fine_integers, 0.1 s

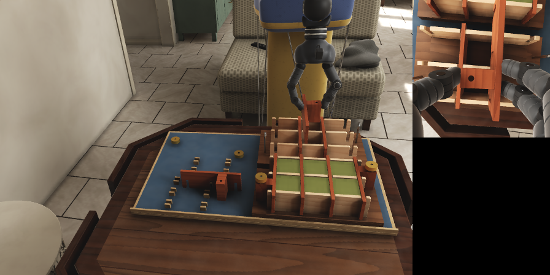R 796 -27 940, 34 -1 -94, -2 -100 0, 44, tips 0 -34 176, 15 32 178, -15 32 178. Camera 1769 -151 1493, -81 -16 -57, -14 99 -8
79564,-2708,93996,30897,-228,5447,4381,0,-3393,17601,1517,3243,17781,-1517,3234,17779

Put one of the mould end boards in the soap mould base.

78773,2740,94059,30890,-366,5429,2922,0,-1019,16819,1517,1258,17193,-1517,1147,17187
